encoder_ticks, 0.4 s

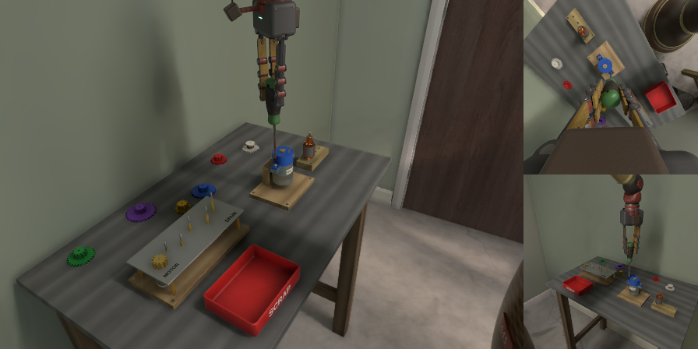R joints 26 25 24 72 0 58 114, 636 -295 266, 0 0 -100, -64 77 0, 32. Torso joints 260. Camera 440 419 550, 26 -80 -55, -96 -29 -3
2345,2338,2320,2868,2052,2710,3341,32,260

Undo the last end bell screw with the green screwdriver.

2344,2345,2321,2865,2047,2709,3167,0,260
